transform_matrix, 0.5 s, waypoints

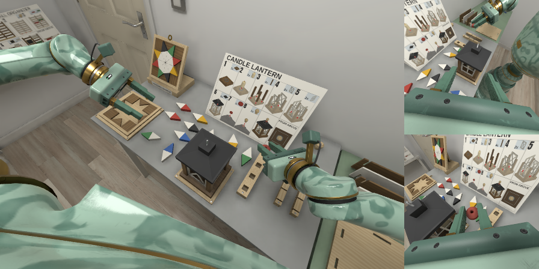R 416 -57 1026, 69 48 -54, 58 -82 0, 25. L 370 305 1109, 7 -81 -58, -100 -8 -1, 66. Base. Head 21 54. Camera 109 27 1446, 55 21 -81, 36 -93 0
right matrix: 0.436 0.576 0.691 0.416 0.312 -0.817 0.484 -0.057 0.844 0.005 -0.536 1.026; gripper: 0.025
left matrix: 0.042 -0.997 0.070 0.370 -0.580 -0.081 -0.811 0.305 0.814 -0.006 -0.581 1.109; gripper: 0.066
base: 0.000 0.000 0.000
head: 0.371 0.945

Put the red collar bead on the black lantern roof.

right matrix: 0.324 0.797 0.509 0.383 0.420 -0.603 0.678 0.059 0.848 -0.006 -0.531 1.061; gripper: 0.000
head: 0.369 0.945
